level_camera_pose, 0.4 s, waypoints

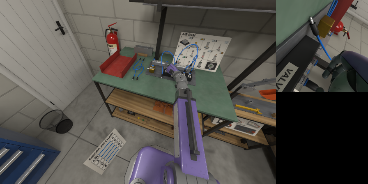R 310 487 689, 52 18 84, -85 -3 53, 7, tips 18 29 104, 18 66 105, 6 36 86, -9 32 78, -18 32 70. Base. Head 20 50. Camera 1396, 0 77 64, 100 0 0
R577622422552518584415497553007t500500500i500500500m500500500r500500500l500500500 B500500500 E500500

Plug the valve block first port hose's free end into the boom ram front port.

R568617409532550580408498538007i500501500r500499498l500500501
